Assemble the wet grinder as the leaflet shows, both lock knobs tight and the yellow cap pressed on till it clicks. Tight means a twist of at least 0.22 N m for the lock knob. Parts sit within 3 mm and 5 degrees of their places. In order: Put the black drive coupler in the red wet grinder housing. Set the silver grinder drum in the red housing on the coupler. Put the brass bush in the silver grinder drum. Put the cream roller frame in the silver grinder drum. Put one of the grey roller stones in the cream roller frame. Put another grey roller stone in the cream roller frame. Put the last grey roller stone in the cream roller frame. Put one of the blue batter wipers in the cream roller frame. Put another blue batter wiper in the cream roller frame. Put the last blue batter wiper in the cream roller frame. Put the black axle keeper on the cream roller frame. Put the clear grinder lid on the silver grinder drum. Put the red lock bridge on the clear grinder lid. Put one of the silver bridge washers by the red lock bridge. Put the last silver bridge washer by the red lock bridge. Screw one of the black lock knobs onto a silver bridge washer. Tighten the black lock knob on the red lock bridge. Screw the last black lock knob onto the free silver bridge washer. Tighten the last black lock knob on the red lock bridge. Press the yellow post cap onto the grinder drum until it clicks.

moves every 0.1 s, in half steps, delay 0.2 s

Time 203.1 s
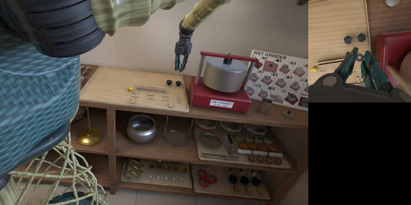C533 R551605522500600500587500451020e562486420

R533400483
R542404478
R550410475
R562424473
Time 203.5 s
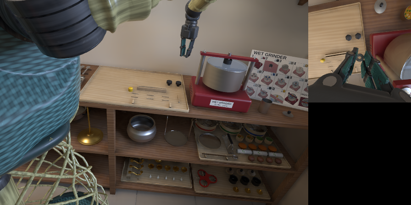C533 R556583520500600500587500451020e564475411

R575436470
R587456467
R595474466
R597492465
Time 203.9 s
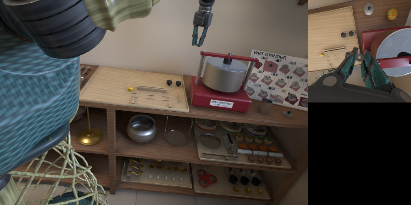C533 R570566513500600500587500451020e567468400

R599500466
R601504467
R601502467
R601502467
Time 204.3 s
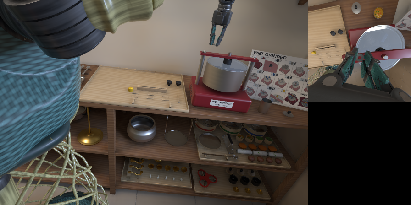C533 R591563506500600500587500451020e573471392

R600502469
R596504467
R593502470
R580502472
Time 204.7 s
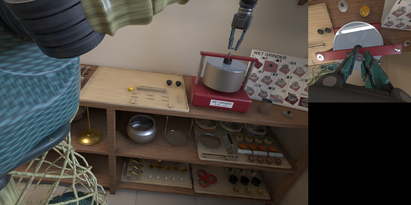C533 R613563498499600500587501451020e577477387

R566502479
R547500485
R533500492
R521498494
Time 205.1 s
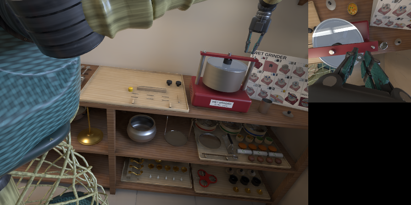C533 R631564492499600500587501451020e579483386

R513498495
R511498496
R506500496
hold
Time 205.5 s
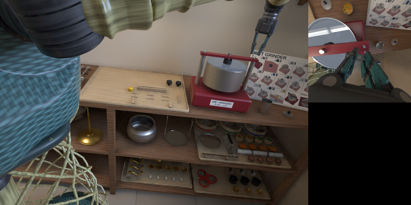C533 R637564490500600500587500451020e579484387

hold
R499498502
hold
hold
